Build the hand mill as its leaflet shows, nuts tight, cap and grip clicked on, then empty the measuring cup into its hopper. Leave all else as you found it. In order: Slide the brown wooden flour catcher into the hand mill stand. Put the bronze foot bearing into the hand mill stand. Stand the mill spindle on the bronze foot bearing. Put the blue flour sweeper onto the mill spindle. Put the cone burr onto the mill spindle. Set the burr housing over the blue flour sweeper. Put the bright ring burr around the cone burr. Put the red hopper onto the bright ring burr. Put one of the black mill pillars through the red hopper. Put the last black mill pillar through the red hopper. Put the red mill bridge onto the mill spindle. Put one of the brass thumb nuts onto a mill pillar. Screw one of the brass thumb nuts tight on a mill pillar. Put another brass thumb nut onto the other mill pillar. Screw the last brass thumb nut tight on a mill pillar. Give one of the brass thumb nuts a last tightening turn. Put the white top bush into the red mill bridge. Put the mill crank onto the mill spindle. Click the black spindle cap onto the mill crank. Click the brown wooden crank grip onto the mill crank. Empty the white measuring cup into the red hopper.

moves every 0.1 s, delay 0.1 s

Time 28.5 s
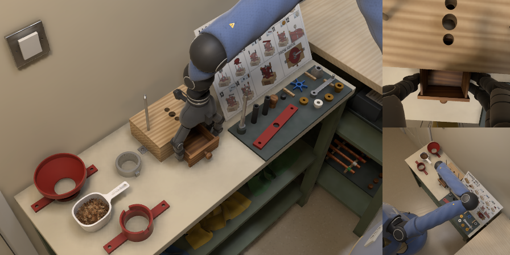C551 R505763452499600500573501568105t500433677i515560678m485560678e592632501

Rt500496500
hold
Rt500501500
hold
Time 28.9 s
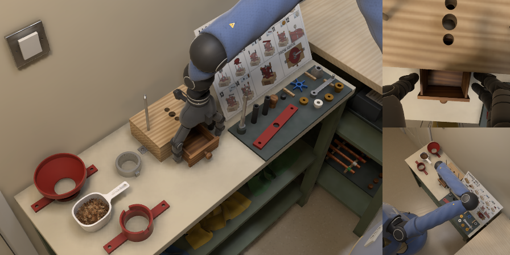C551 R505763452499600500573501568124t500426677i515572678m485572678e592632501

hold
hold
R508499490e501498499
R516499481e503497499
R524498472e504498500
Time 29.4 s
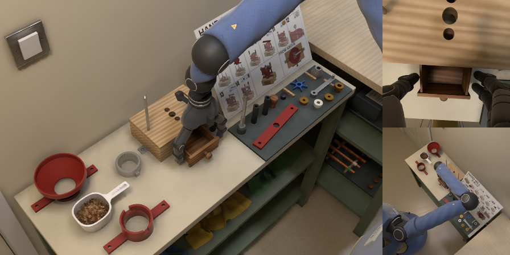C551 R507764449499600500573500568123t500426677i515572678m485572678e592632500

R526499466e501498499
R518500460
R504500457
R487501460
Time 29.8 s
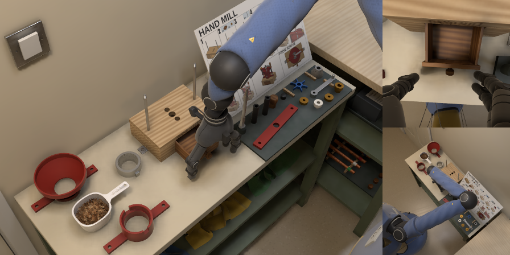C551 R515763434499600500573501568123t500426677i515572678m485572678e591630499

R476501467e464500481
R473500485e475501487
R476499503e489504496
R479498515e498506502
